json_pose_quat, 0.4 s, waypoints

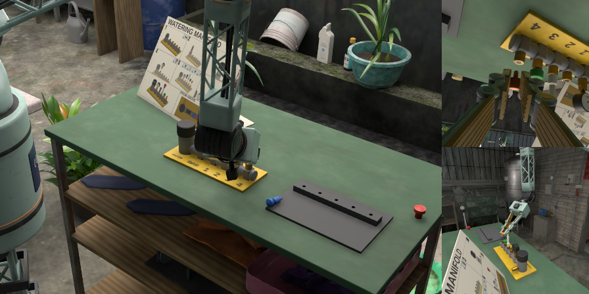R 693 -75 110, 45 67 -59, -85 53 -4, 16. Base. Camera 217 -1399 976, 25 82 -52, 96 -29 1
{"arm": {"position": [0.693, -0.075, 0.110], "rotation": [0.403, -0.440, 0.776, 0.204], "gripper": 0.016}, "base": [0.000, 0.000, 0.000]}

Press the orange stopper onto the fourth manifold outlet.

{"arm": {"position": [0.692, -0.072, 0.105], "rotation": [0.423, -0.406, 0.780, 0.218], "gripper": 0.000}}
